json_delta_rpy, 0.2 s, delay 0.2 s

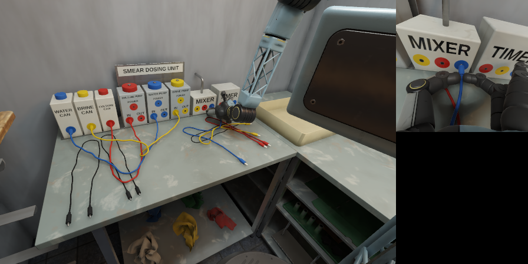R 741 -348 848, 87 -32 -37, -29 -95 13, 3, tips 0 -15 157, 30 117 164, 0 11 160, -30 111 167. Camera 119 391 1332, 59 -58 -56, -67 -74 7

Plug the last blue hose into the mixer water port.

{"arm": {"position": {"x": 1.1, "y": -1.4, "z": 1.4}, "grip": 0.00, "thumb": {"thumb_x": 0.0, "thumb_y": 1.0, "thumb_z": -0.3}, "index": {"index_x": 0.0, "index_y": -7.3, "index_z": 5.3}, "middle": {"middle_x": 0.0, "middle_y": -1.3, "middle_z": -1.4}}}
